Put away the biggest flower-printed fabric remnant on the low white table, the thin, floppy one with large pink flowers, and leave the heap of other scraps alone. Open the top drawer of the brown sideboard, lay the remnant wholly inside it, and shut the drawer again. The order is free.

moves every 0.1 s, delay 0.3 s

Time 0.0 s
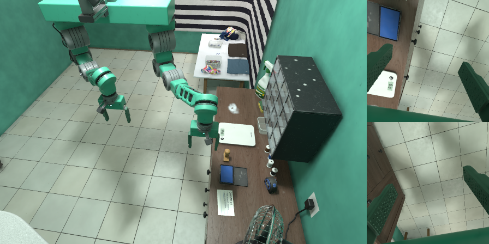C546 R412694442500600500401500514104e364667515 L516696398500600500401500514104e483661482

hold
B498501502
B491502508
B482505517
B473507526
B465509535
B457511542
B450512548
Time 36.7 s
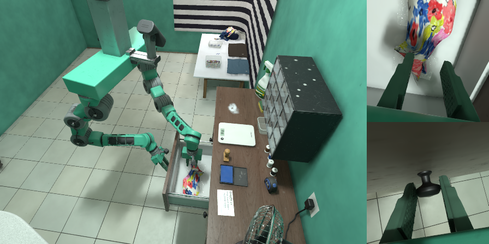C546 R471797432552579468486471405034e343740457 L506782429499600492402500519040e461731516

L499454524
L499465536499500501500
L499476546497500501500
L499488552496500502500
L500495554495500502500
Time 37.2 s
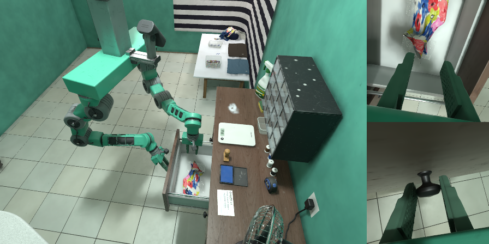C546 R471797432552579468486471405034e343740456 L506756436499600492402500519040e461724517

L500500554495500502500
L500501552496500501500
L499501546497500501500
L499501539497500501500
L499501525
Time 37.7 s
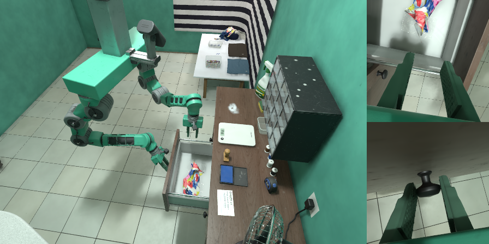C546 R471797432552579468486471405034e344740457 L507751461497598483402500518040e456730536

hold
hold
hold
hold
hold
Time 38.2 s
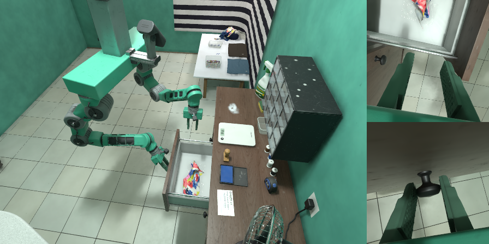C546 R471797432552579468486471405034e343740457 L508751474496598479402500518040e451733547

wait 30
R507501499
R520501497e522519500 Le498493503
R536501495e536528501
R552501493e546529500 L505499500500500500500
R560501492e553525499
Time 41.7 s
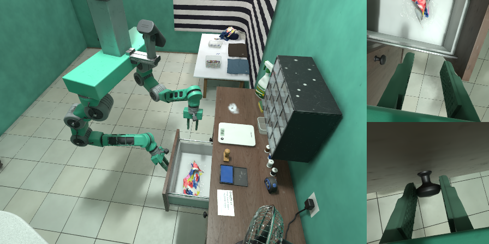C546 R471797432552579468486471405034e344740457 L507751474496598479402500518040e451733547

R562501492e557520498
R561501492e557516497
R560501492e557511497
R560501492e556508496
R561501492
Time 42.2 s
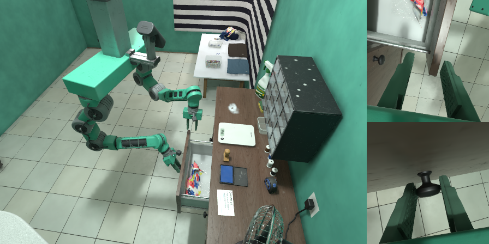C546 R492797429551580468486471405034e366752456 L507752474496598480402500518040e450731547

R557501493
R552501494
R544501495
R536501496
R528501497
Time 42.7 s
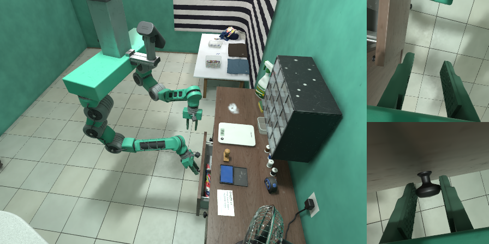C546 R519797425551580468486471405034e393756454 L507752474496598480402500518040e450732547

R522501498
R515501499
hold
hold
hold
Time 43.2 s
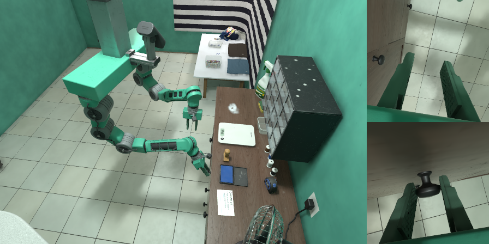C546 R533797422551580468486471405034e408754452 L507752474496598480402500518040e450732547

hold
hold
R506501500499499499526
hold
hold
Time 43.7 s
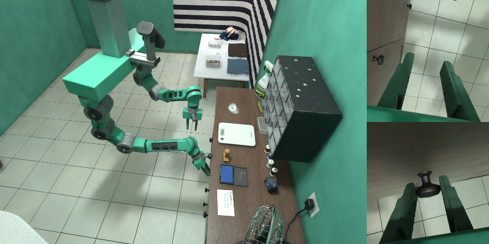C546 R534797422551580468486471405034e409754452 L506752474496598479402499519040e450732547

hold
hold
hold
hold
hold
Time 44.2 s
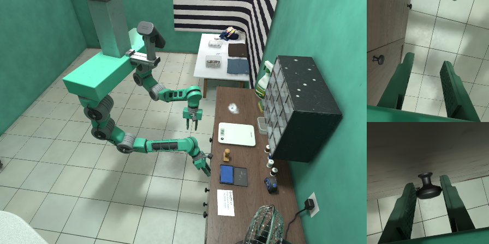C546 R535797422551580468486471405039e409754452 L507752474496598480402499518040e450732547

hold
R490498502
R475496505
R457495508
R448495509
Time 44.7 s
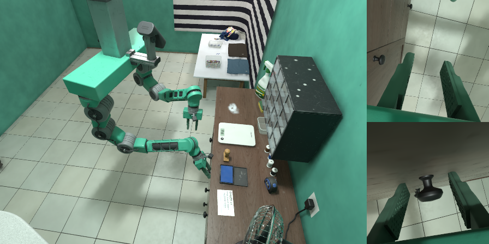C546 R535797422552579468486471405060e409754452 L507752474496598480402500518040e450732547

R449494509
R455494508
R470496505
hold
R498499500
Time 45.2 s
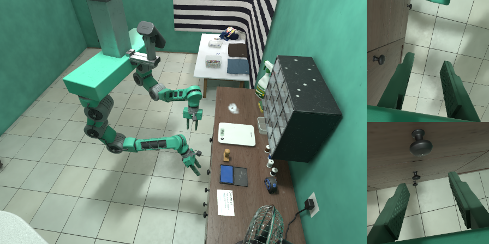C546 R516794426552579468486471405060e390756454 L507752474495598480402499519040e450732547

hold
hold
hold
hold
hold
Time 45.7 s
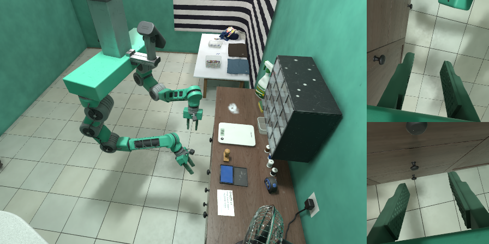C546 R509793427552579468486471405060e382755455 L507752474496598480402500519040e450732547

hold
hold
hold
hold
hold
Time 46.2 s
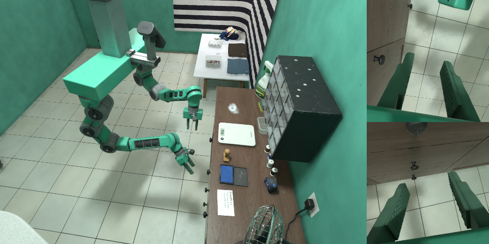C546 R509793427552579468486471405060e382755455 L507752474496598480402500519040e450732547

hold
hold
hold
hold
hold
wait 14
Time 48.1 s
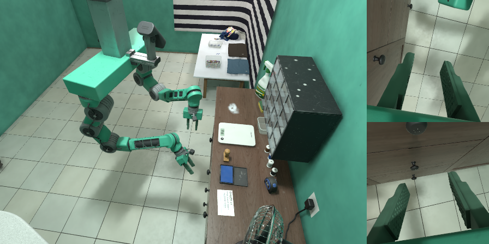C546 R509793427552579468486471405060e382755455 L507752474496598480402500519040e450732547

hold
hold
hold
hold
hold
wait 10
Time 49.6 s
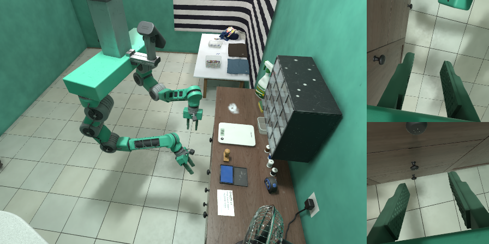C546 R509793427552579468486471405060e382755455 L507752474496598480402500519040e450732547

hold
hold
hold
hold
hold
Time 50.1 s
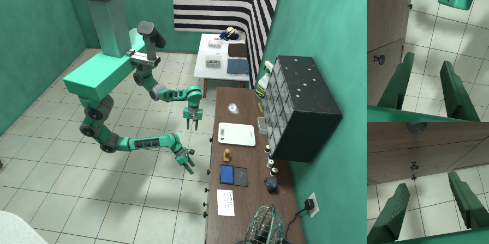C546 R509793427552579468486471405060e382755455 L507752474496598480402500519040e450732547

done
